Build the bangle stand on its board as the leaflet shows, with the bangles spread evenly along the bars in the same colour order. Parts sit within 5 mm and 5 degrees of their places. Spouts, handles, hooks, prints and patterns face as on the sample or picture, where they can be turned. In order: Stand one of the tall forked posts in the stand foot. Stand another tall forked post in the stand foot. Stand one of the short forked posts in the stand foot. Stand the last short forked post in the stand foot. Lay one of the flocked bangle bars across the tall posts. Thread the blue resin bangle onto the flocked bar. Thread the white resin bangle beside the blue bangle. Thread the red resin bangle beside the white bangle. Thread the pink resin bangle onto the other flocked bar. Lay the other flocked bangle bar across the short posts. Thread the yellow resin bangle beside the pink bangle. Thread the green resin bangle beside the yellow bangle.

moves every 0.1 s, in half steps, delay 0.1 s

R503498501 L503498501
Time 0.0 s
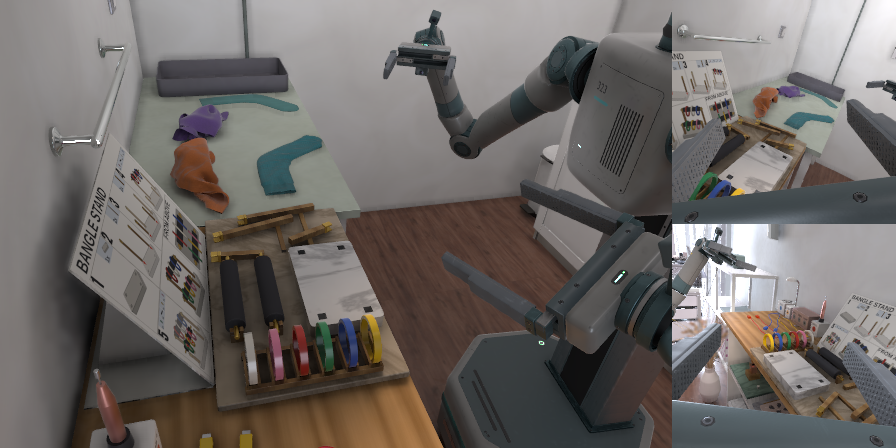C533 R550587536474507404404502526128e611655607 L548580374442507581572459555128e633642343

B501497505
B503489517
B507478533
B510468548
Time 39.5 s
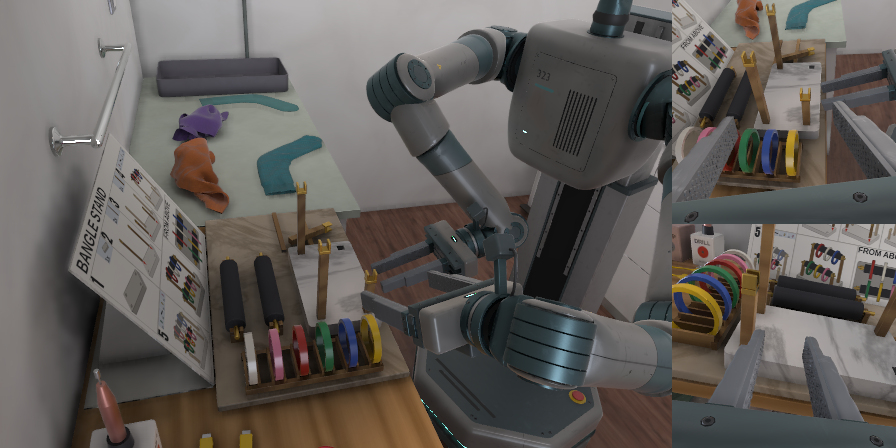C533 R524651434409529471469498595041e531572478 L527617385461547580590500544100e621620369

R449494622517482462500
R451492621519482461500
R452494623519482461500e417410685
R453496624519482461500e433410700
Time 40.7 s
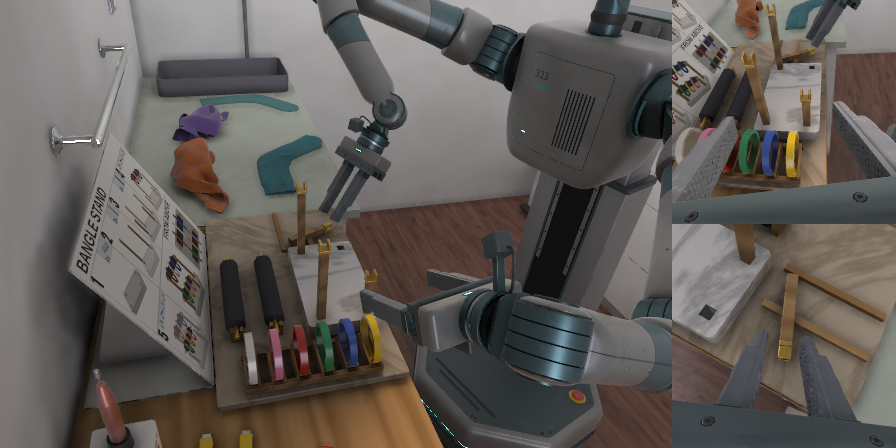C533 R501655489453581465441501581034e500542564 L527617385461547579590500544100e621620369

R497506499e496512502
hold
hold
hold
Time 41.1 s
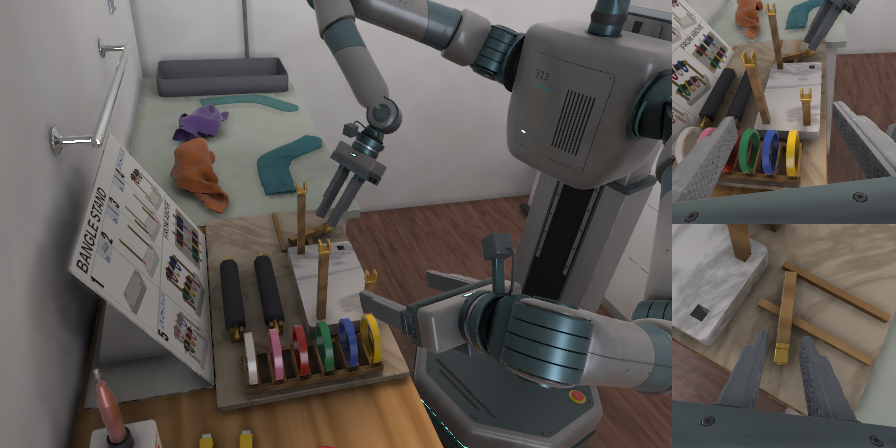C533 R500657488454582465441501581034e499545565 L527617385461547579590500544100e621620369

hold
hold
R502498499
hold
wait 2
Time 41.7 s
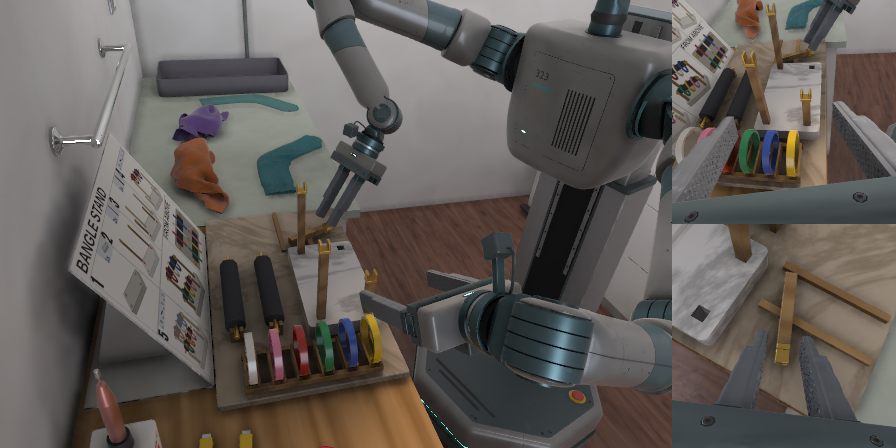C533 R500657488454582465441501581034e499545565 L527617385461547579590500544100e621620369

R498506496500498500492e496512497
R493512495e494526501
R486524489e488544508
R483530488e487560513
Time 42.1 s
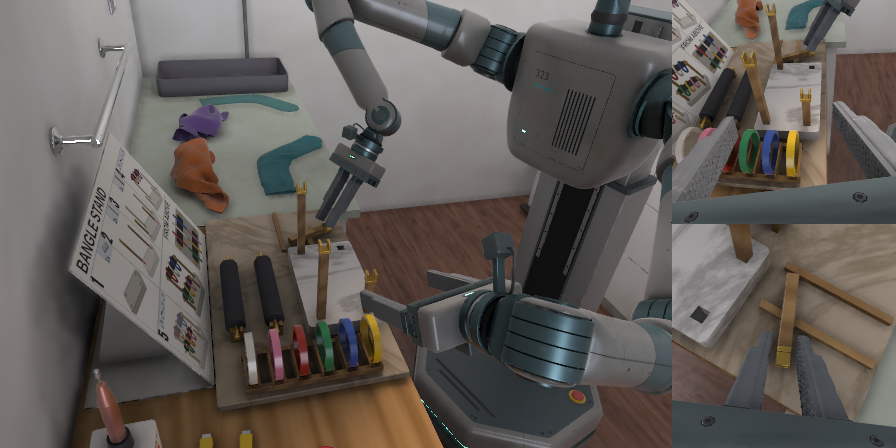C533 R499659487454582465440501580026e498546565 L527617385461547579590500544100e621620369

R483530488e488556511
R487522491e491546509
R493512495501500502500
hold
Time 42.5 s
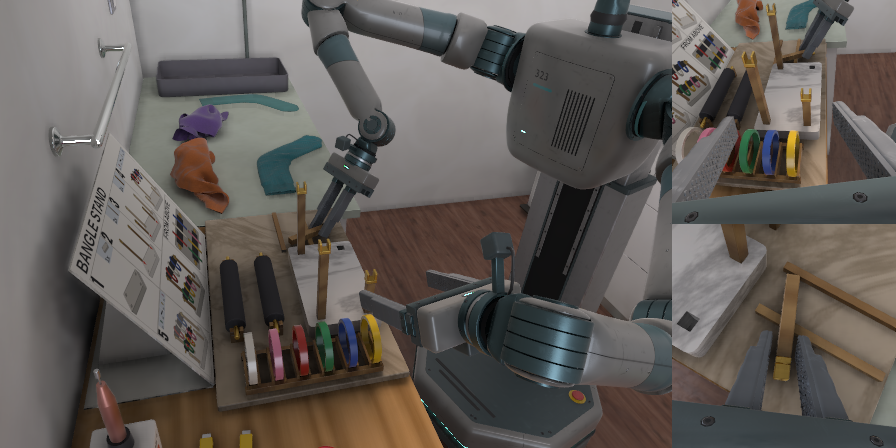C533 R496664485454582465440501580026e496555567 L527617385461547579590500544100e621620369

hold
R501498502500500500475
hold
hold
